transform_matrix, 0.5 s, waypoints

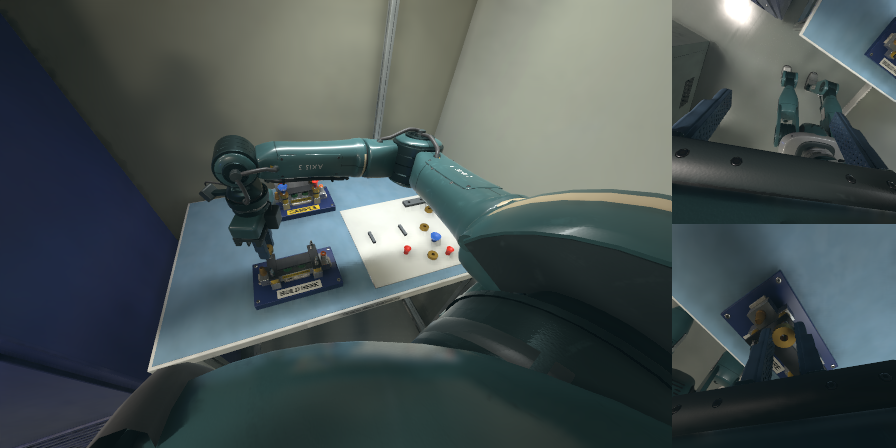R 431 -93 95, 0 0 -100, 79 -61 0, 24. L 300 217 337, 0 0 -100, 0 -100 0, 110. Base. Head -34 46. Camera 96 -46 478, 58 -40 -71, -57 -82 0
right matrix: 0.609 0.794 0.003 0.431 0.794 -0.609 0.001 -0.093 0.003 0.002 -1.000 0.095; gripper: 0.024
left matrix: 1.000 0.002 0.001 0.300 0.002 -1.000 -0.001 0.217 0.001 0.001 -1.000 0.337; gripper: 0.110
base: 0.000 0.000 0.000
head: -0.601 0.795

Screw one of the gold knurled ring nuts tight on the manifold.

right matrix: 0.609 0.793 0.003 0.431 0.793 -0.609 0.001 -0.092 0.003 0.002 -1.000 0.084; gripper: 0.000
left matrix: 1.000 0.000 0.001 0.300 0.000 -1.000 0.000 0.217 0.001 0.000 -1.000 0.337
head: -0.599 0.794
